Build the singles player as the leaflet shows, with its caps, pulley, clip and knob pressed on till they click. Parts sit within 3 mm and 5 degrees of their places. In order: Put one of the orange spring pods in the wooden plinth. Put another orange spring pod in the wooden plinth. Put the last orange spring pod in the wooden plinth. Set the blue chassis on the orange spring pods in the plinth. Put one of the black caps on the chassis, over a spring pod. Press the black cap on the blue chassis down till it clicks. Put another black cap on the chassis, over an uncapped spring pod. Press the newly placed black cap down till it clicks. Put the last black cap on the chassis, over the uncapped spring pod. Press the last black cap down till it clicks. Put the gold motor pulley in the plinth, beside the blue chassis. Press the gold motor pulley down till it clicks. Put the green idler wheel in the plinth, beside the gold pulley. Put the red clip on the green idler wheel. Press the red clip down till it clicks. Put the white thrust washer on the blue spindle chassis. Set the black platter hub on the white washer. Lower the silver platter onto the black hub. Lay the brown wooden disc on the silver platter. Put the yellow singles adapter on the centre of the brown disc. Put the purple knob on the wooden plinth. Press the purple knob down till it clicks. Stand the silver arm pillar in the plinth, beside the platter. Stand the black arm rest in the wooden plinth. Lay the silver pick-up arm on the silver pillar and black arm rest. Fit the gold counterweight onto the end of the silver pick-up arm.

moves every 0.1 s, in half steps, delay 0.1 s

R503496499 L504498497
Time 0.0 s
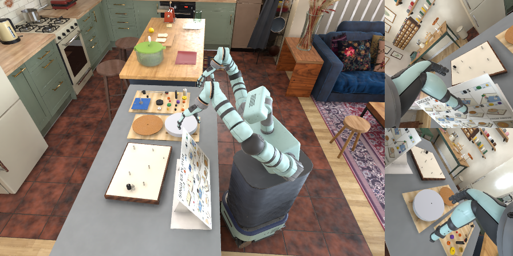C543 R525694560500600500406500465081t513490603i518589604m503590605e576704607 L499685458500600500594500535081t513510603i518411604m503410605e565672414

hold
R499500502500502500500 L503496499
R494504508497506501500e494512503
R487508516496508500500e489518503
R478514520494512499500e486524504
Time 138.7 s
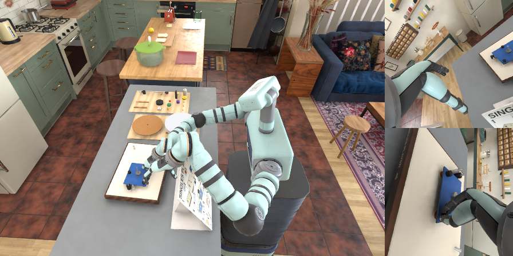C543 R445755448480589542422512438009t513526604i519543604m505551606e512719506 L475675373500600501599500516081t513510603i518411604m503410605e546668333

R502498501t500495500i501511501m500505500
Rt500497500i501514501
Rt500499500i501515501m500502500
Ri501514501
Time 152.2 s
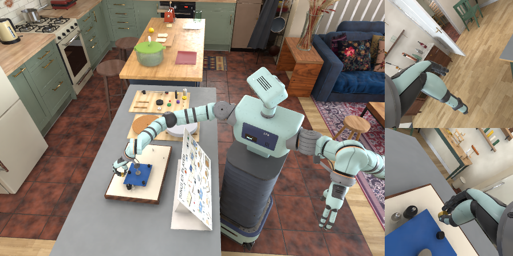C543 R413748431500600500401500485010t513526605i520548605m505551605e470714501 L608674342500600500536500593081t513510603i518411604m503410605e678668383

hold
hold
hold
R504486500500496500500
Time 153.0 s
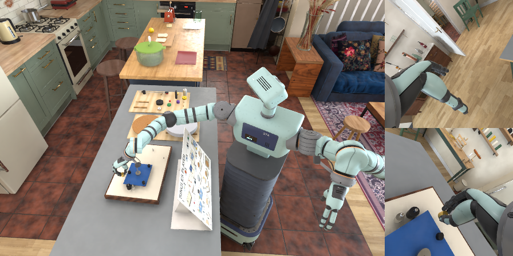C543 R414745429500600500402500478011t513527605i520548605m506551606e470714501 L608674342500600500536500593081t513510603i518411604m503410605e678668383

R531494464500478500500
R529496468500482500500
R522498476500486500500i500499500m499496499
R514504487498492499500
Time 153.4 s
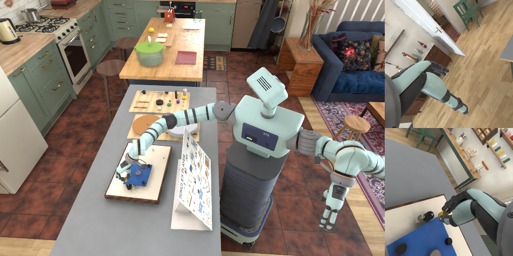C543 R421744421500600500407500463011t513527605i520548605m506551606e471714498 L608675342500600500536500593081t513510603i518411604m503410605e678668383

R506508497
R502506501
hold
hold
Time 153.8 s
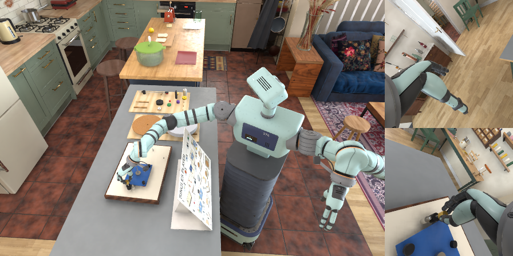C543 R422746419500600500408500460010t513527605i520548606m505551606e471715497 L608674342500600500536500593081t513510603i518411604m503410605e678668383

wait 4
R502498501
hold
hold
hold
R504496502502500501500
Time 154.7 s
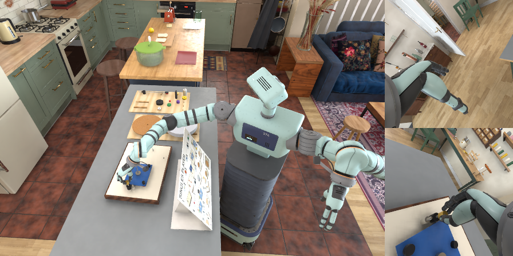C543 R422747419500600500408500460010t513527605i520548606m505551606e471716497 L608674342500600500536500593081t513510603i518411604m503410605e678668383

R505494498501500503500
R504494497501500503500
R503496499
R502500501
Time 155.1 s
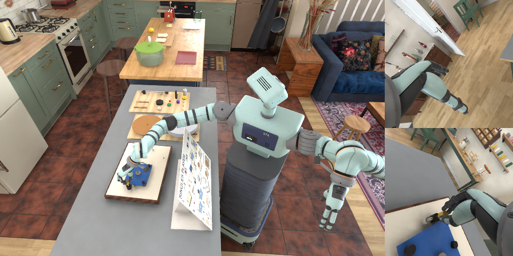C543 R422746418499600501408499460010t513527605i520548606m505551606e471716496 L608674342500600500536500593081t513510603i518411604m503410605e678668383

R501502503
R501504503
R504506502
R504508502
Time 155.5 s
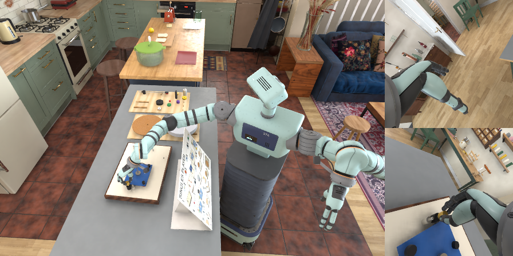C543 R422748418499600501408499460010t513527605i520548606m505551606e471716496 L608674342500600500536500593081t513510603i518411604m503410605e678668383

R501508503
R501504503
hold
hold
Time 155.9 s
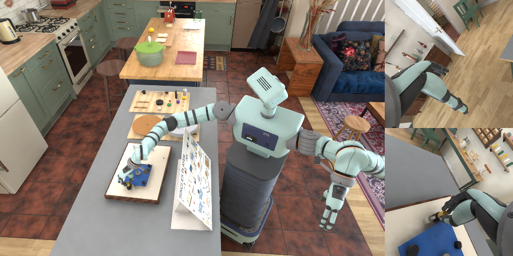C543 R422750418499600501408499460010t513527605i520548606m505551606e471717497 L608675342500600500536500593081t513510603i518411604m503410605e678668383

Rt500503499m500497498
R502498501t500501500i500499500m500499500
Rt500499500i500501500m500501500
Rt500499500i500502500
